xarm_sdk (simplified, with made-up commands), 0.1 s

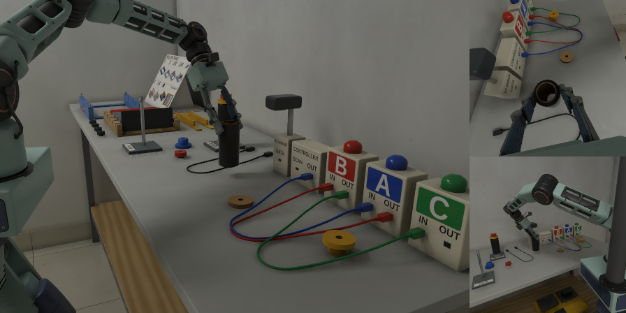R 522 335 998, 28 -50 -82, -87 -50 0, 57. Base. Camera 330 -764 1244, 18 94 -29, 98 -19 0
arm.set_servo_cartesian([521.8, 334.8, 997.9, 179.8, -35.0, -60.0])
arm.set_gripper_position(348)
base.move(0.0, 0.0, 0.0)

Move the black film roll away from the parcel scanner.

arm.set_servo_cartesian([482.3, 351.5, 1015.9, 179.7, -35.3, -60.0])
arm.set_gripper_position(334)
base.move(-0.1, 0.0, 0.0)
